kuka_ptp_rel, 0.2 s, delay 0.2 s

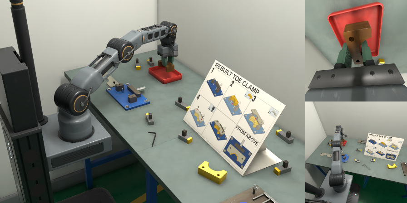R joints -19 60 35 0 84 -72, 655 204 85, 1 0 -100, -100 -1 -1, 26. Torso joints 429. Base. Camera -365 -1397 985, 43 74 -51, 86 -50 0

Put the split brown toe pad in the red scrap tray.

PTP_REL {A1 -0.02, A2 0.98, A3 1.02, A4 0.00, A5 -1.91, A6 0.03}
GRIP(41.6)
